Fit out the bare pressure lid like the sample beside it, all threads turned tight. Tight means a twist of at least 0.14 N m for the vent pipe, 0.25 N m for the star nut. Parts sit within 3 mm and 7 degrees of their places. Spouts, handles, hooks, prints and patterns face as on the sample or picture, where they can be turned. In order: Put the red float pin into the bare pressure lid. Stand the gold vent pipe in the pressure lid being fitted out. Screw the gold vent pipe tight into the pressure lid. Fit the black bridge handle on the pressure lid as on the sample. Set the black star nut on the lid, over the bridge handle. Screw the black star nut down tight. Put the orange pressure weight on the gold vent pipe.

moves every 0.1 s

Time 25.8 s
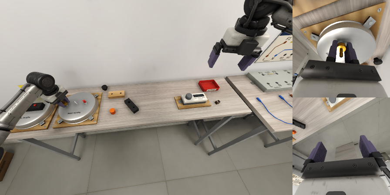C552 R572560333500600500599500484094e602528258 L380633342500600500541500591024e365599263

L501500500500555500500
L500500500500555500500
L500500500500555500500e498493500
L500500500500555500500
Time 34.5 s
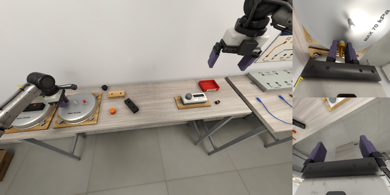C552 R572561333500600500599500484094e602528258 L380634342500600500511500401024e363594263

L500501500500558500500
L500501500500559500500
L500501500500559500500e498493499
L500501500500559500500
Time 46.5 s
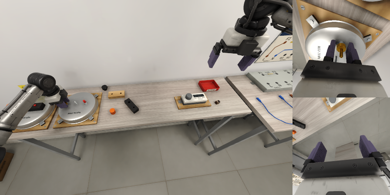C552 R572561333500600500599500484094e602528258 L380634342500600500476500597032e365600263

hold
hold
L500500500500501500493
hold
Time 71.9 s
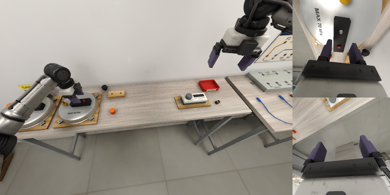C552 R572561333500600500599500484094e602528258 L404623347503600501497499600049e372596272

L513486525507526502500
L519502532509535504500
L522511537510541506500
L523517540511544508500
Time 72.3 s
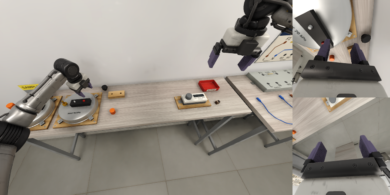C552 R572561333500600500599500484094e602528258 L412624361500599513546488588058e379595280

L523517542511545509500e525500519
L522517541511544511500e525499518
L522515539511542512500
L520514534509537512500
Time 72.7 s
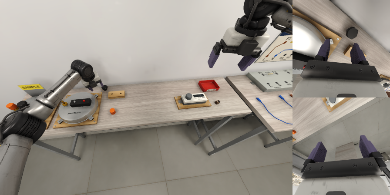C552 R572561333500600500599500484094e602528258 L421631377498596528589489544058e390596288

L516512529508531511500
L511509522506523509500
L508506515504516506500
L505503508502509504500
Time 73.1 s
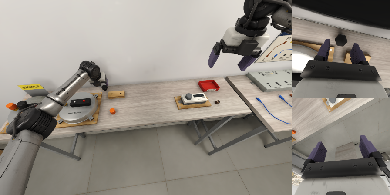C552 R572561333500600500599500484094e602528258 L425634385497593536599498514058e398596292

L502502504501504502500
L501501502
L500501501501500500500
L500500500
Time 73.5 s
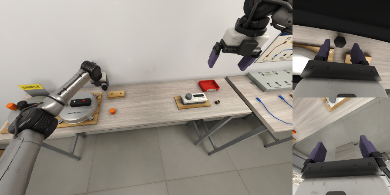C552 R572561333500600500599500484094e602528258 L426634386497593537599499512058e399596292

L500500499500500500500
hold
L500500500
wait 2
L499507504
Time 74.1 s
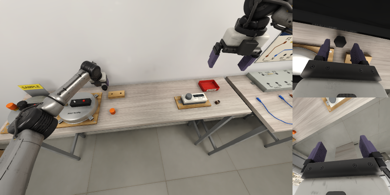C552 R572561333500600500599500484094e602528258 L425635386497593537599499512058e398596292

L498514508500500501500
L499521508
L499522506
L499519502
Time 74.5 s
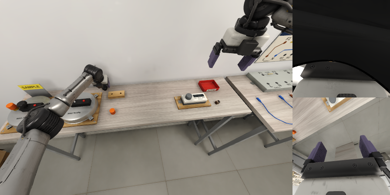C552 R572561333500600500599500484094e602528258 L425643389496593536599500512058e403598294

L499514500
L500507500
hold
hold
L500499500500500500494
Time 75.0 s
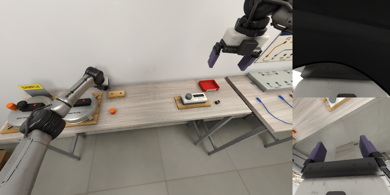C552 R572561333500600500599500484094e602528258 L425645389496593537599500512058e404600293

hold
hold
hold
L500500500500500500494
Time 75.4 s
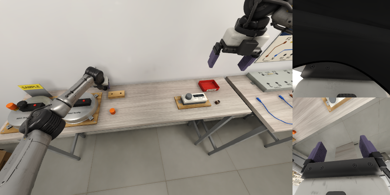C552 R572561333500600500599500484094e602528258 L425645389496593537599500512052e403600293

hold
L500500500500500500494
hold
L500500500500500500494
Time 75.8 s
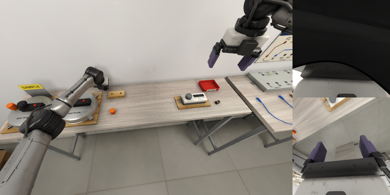C552 R572561333500600500599500484094e602528258 L425645389496593537599500512041e403600293

hold
L500500500500500500494
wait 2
L499493499
L497485496
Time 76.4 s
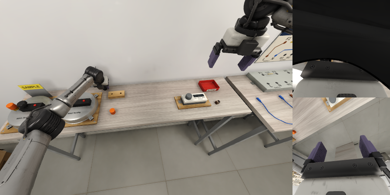C552 R572561333500600500599500484094e602528258 L425644388496593537599500512041e403600293

L490478487
L482477475e461492482
L474477463
L469476457
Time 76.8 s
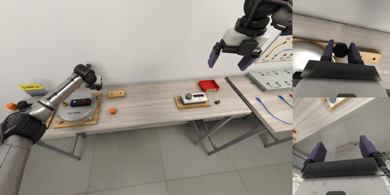C552 R572561333500600500599500484094e602528258 L417634377496593537599500512041e389597287

L468476454
L468476454
L469476455
L469477456
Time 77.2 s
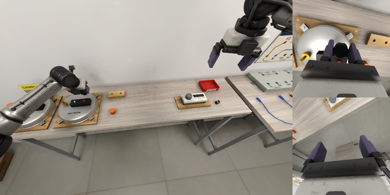C552 R572561333500600500599500484094e602528258 L404624359496593537599500512041e370593272

L473479461
L478484467
L485493478
L491502486
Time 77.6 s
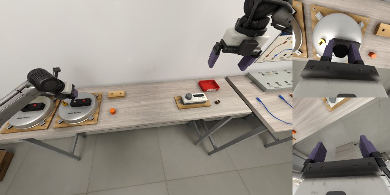C552 R572561333500600500599500484094e602528258 L396619347496593537599500512041e360587260

L496507494
L499506498
hold
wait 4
L500501500
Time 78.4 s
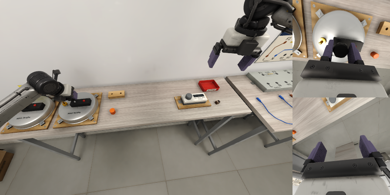C552 R572561333500600500599500484094e602528258 L396621346496593537599500512041e358587258

L499504500
L499506500
L500506500
L500505500
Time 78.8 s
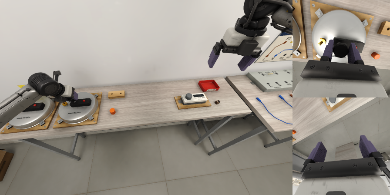C552 R572561333500600500599500484094e602528258 L395623346496593537599500512041e358588258

L500505500
L500505500
L500505500
L500505500
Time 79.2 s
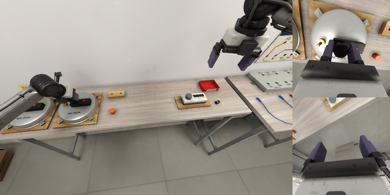C552 R572561333500600500599500484094e602528258 L396625346496593537599499512041e358588257

Le500497501
hold
hold
hold
L500500500
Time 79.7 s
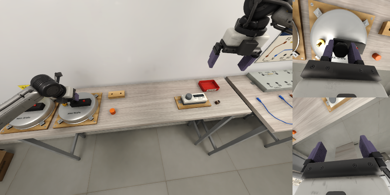C552 R572561333500600500599500484094e602528258 L396625346496593537599499512041e358588257

hold
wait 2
L500500500500500500513
hold
hold
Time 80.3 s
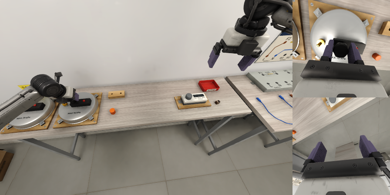C552 R572561333500600500599500484094e602528258 L396625346496593537599500512041e358588258

hold
hold
hold
L500501499498498500500
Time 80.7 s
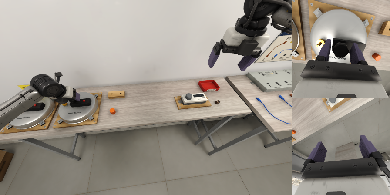C552 R572561333500600500599500484094e602528258 L396625346496593537599500512054e358588258

L500502498493494499500
L500502497486490498500
L500501497481485495500
L501500497479483494500
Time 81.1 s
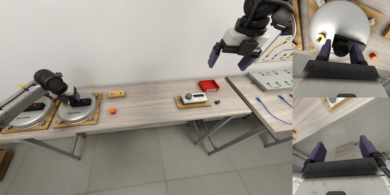C552 R572561333500600500599500484094e602528258 L395626345496598520597499525054e362589263

L501500497481484494500
L501500497487489496494
L500500498494495498500
hold
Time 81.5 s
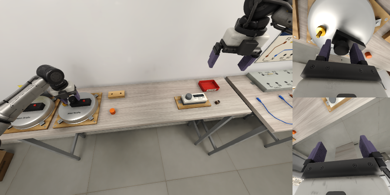C552 R572561333500600500599500484094e602528258 L396626344500600500591500541054e366590268

L500500500500500500500
hold
L500500500500500500494
L500500500
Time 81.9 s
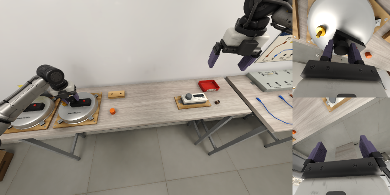C552 R572561333500600500599500484094e602528258 L396626344500600500591500541042e366590268

L500500500500500500494
hold
L500500500500500500494
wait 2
L500500500500513500500
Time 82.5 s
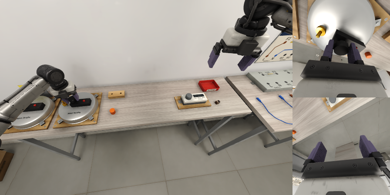C552 R572561333500600500599500484094e602528258 L396626344500600500591500541041e366590268

L500500500500529500500
L500500500500544500500
L500500500500552500500
L500500500500557500500
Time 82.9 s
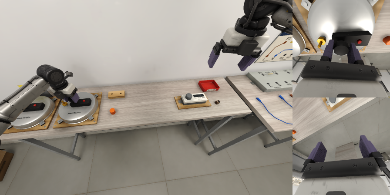C552 R572561333500600500599500484094e602528258 L396626344500600500598500478041e366590268

L500500500500558500500e499495500
L500500500500558500500
L500500500500558500500
L500500500500559500500
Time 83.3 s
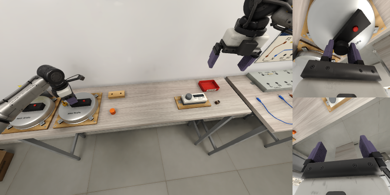C552 R572561333500600500599500484094e602528258 L396626344500600500550500414041e366588268

L500500500500559500500
L500500500500558500500
L500500500500558500500
L500500500500559500500e499496500
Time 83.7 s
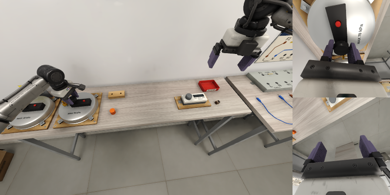C552 R572561333500600500599500484094e602528258 L396626344500600500471500404041e366588268

L500500500500559500500
L500500500500558500500
L500500500500558500500
L500501500500558500500
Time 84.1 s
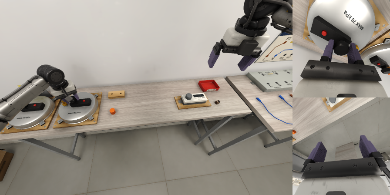C552 R572561333500600500599500484094e602528258 L396626344500600500410500457041e366587268

L500501500500557500500
L500500500500549500500e499495500
L500500500500539500500
L500500500500523500500
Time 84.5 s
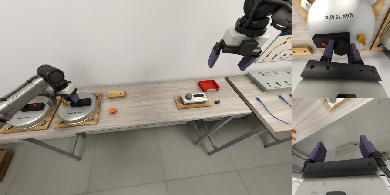C552 R572561333500600500599500484094e602528258 L396626344500600500402500519041e365586268

hold
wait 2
L500500500500500500510
L500500500500500500509
hold
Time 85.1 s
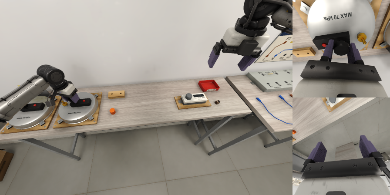C552 R572561333500600500599500484094e602528258 L396626344500600500402500522041e365586268

hold
hold
hold
L500500500500492500500
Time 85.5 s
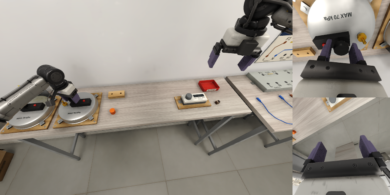C552 R572561333500600500599500484094e602528258 L396626344500600500402500522050e365586268

L500500500499479500500
L500500500499464500500
L500500500500452500500
L500500500500444500500
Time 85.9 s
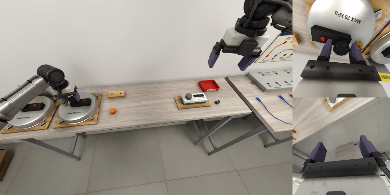C552 R572561333500600500599500484094e602528258 L396626344500600500406500467050e366586269

L500500500500441500500
L500500500500441500500
L500500500500441501500e499499498
L500500500500441501500
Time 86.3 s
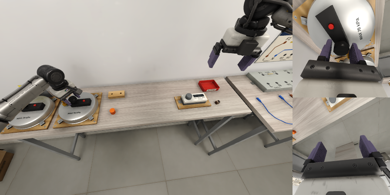C552 R572561333500600500599500484094e602528258 L396626344500600500461500408050e366587268

L499500500500441500500
L500501500500441500500
L500500500500441500500
L501500500500442500500
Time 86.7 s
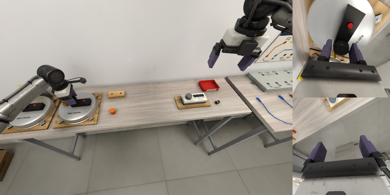C552 R572561333500600500599500484094e602528258 L396626344500600500532500405050e366588268

L500500500500442500500
L500500500500441500500e500498501
L500500500500441500500
L500500500500441500500
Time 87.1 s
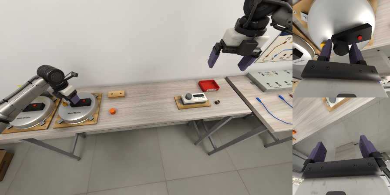C552 R572561333500600500599500484094e602528258 L396626344500600500595500469050e366588268

L500500500500441500500
L500500500500441500500
L500500500500441500500
L500500500499441500500
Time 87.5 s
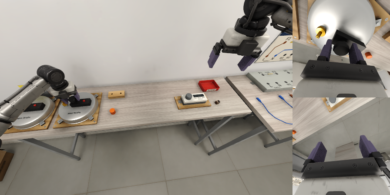C552 R572561333500600500599500484094e602528258 L396626344500600500587500550050e366590268

L500500500500441500500
L500500500500441500500e500500500
L500500500500441500500
L499499500500441500500
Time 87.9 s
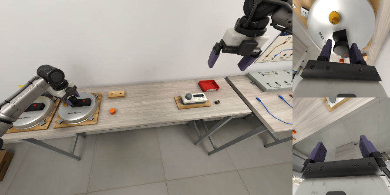C552 R572561333500600500599500484094e602528258 L396626344500600500521500598050e367591269

L500500500500442500500
L500500500500446500500
L500500500500455500500
L500500500500469500500
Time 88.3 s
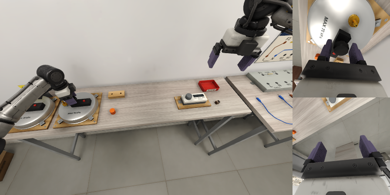C552 R572561333500600500599500484094e602528258 L396626344500600500458500591050e367593269

L500500500500485500500
hold
hold
L500500500500501500494
hold
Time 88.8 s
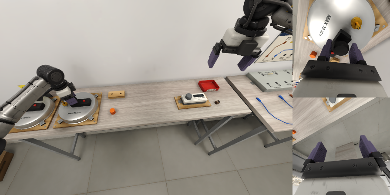C552 R572561333500600500599500484094e602528258 L396626344500600500447500585050e367593269

hold
hold
L500500500500500500494
hold
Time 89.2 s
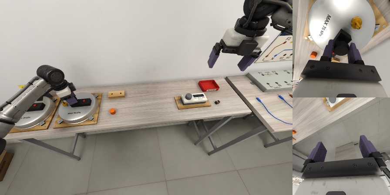C552 R572561333500600500599500484094e602528258 L396626344500600500447501585041e367593269

L500500500500500500494
hold
L500500500500507500494
L500500500500520500500e499497500
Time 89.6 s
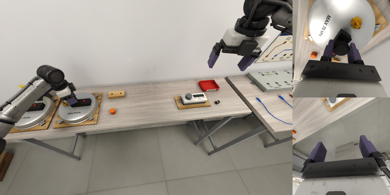C552 R572561333500600500599500484094e602528258 L396626344500600500448500585041e367593269

L500500500500536500500
L500500500500549500500
L500500500500556500500
L500500500500558500500e498494499
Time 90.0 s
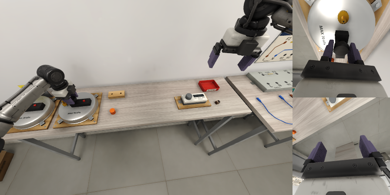C552 R572561333500600500599500484094e602528258 L396626344500600500500500600040e367592269

L500500500500559500500
L500500500500559500500
L500500500500559499500
L500500500500559499500
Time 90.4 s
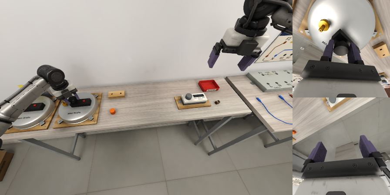C552 R572561333500600500599500484094e602528258 L396626344500600500580500560041e367590269

L500500499500559499500
L500500499500559499500
L500500499500559499500
L500500499500559499500e498495499
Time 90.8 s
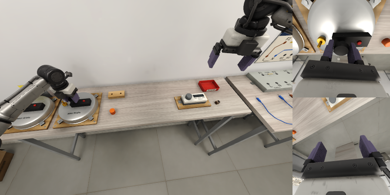C552 R572561333500600500599500484094e602528258 L396626344500600500600500492040e366590268

L500500499500559499500
L500500499500559499500
L499500499500559499500
L499500499499559499500
